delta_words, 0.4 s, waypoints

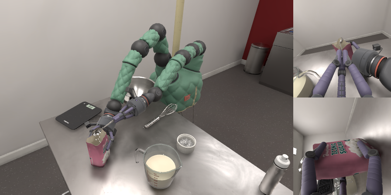R -210 628 571, -20 21 -96, -45 85 28, 86. L -129 534 649, -72 11 -68, -69 -19 70, 4. Camera 704, 1 54 84, 100 -1 0

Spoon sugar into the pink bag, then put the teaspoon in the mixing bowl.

R near 1 tipaway 0 close 2 L left 1 up 2 near 1 tipaway 14 ccw 3 tipleft 12 close 4
